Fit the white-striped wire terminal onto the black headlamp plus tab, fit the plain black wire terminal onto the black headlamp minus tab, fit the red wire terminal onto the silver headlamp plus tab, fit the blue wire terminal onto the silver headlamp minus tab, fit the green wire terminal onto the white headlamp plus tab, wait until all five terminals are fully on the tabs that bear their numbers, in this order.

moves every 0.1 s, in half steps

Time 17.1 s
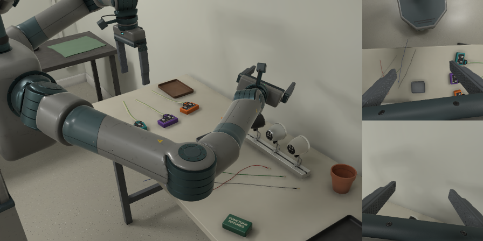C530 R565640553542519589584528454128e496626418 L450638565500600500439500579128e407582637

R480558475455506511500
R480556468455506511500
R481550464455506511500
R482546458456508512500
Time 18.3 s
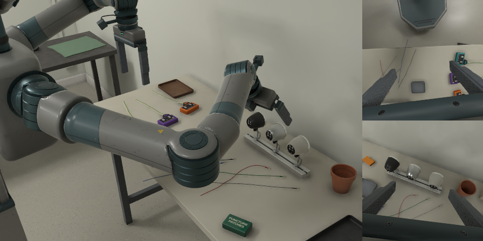C530 R560663532541577549573504432128e498620421 L450638565500600500439500579128e407582637

R499524454470514521500
R498520458472514522500
R498518463473514523500
R498514466475514524500
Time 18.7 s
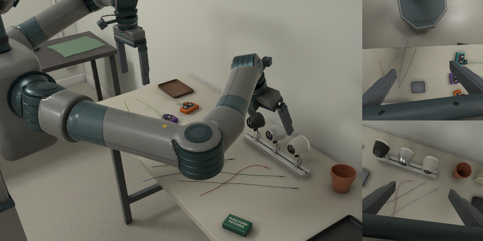C530 R560667523533589530567501426128e501619427 L450638565500600500439500579128e407582637

R495510471477514525500
R495508475478512526500e522488550
R491502480480512523500e520486546
R492500483481510521500e519484545
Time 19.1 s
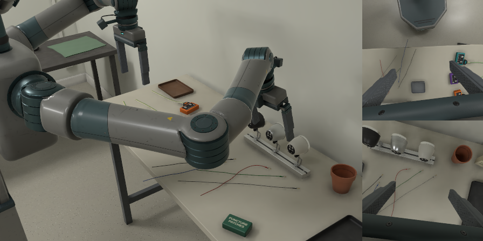C530 R560669519523596518562500421128e504618434 L450638565500600500439500579128e407582637

R490496486485510519500
R489494488485508519500
R488492490489508517500
R489492491490506515500
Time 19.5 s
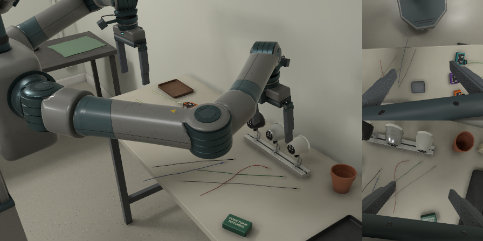C530 R559669517512599509557500418128e507616440 L450638565500600500439500579128e407582637

R490490494491506513500
R490490494491504511500
R489490495492504509500
R491492496493502507500
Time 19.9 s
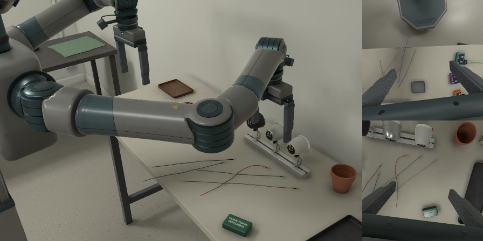C530 R557668515504600503555500416128e508615443 L450638565500600500439500579128e407582637

R492492497496502507500
R494494498496502507500
R494494498
hold
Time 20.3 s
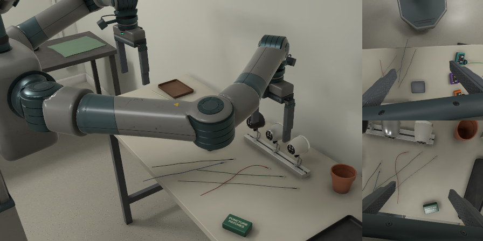C530 R557667515500600500554500416128e508614446 L450638565500600500439500579128e407582637

hold
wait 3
R494496501
R493494503
hold
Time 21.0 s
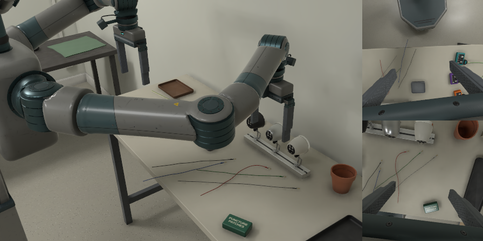C530 R556667515500600500554500416128e508614446 L450638565500600500439500579128e407582637

hold
hold
R498500499500502500460 L501502503497496501500
R500504500500504500460 L505508503492492505500
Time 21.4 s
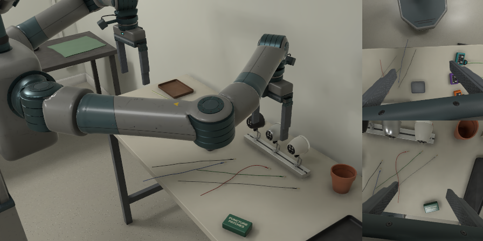C530 R556667515500600500553500415101e508614446 L450638565499600499438500578128e407582637

R503512499500506500460 L513518506483486508500
R506520502500510500460e501500506 L522526507476480511500
R511528502502514501460e502506508 L528532508471476512500
R515534503503518499473 L531534508469472516500
